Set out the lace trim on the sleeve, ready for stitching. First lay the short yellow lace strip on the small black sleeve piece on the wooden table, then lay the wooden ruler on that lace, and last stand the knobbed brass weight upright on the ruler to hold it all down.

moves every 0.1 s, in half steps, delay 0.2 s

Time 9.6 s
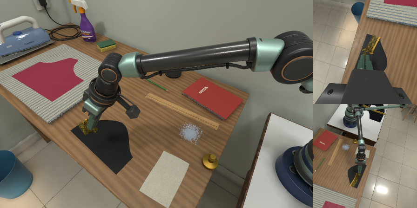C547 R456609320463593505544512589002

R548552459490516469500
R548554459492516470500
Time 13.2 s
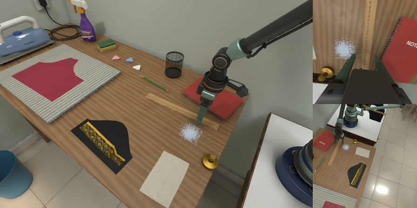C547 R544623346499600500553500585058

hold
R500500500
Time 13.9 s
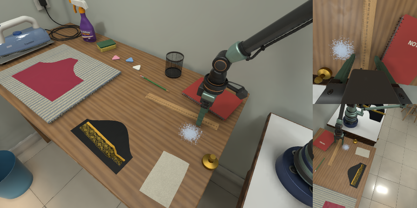C547 R544624346499600500553500585061

hold
hold
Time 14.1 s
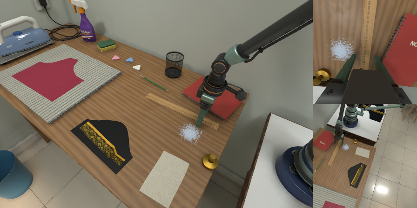C547 R544627346499600500553500585056

hold
hold
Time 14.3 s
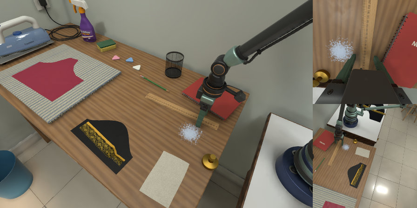C547 R544627346499600500553500585056

R500502500500500500460
R500502500500500500460
R500502500500500500460
R502502500500500500460
R502502500500500500490
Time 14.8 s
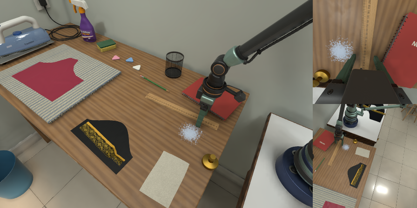C547 R544627346499600500553500585033

R500502500500500500490
R500492500500500500490
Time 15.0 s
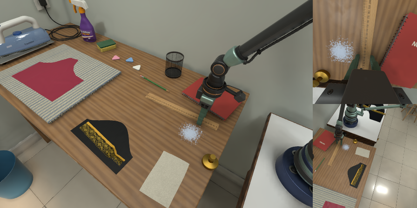C547 R544627346499600500553500585033

R500474500
R500454500
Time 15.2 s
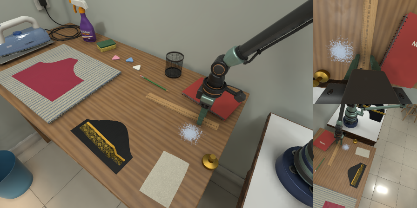C547 R544627346500600500553500585033

R500440500
R500442500
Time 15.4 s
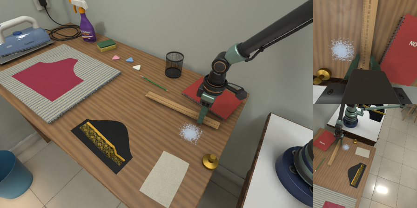C547 R544622346499600500553500585033

R500456500
R500474500
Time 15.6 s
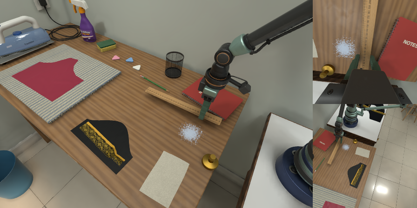C547 R544616346499600500553500585033

hold
R500498500
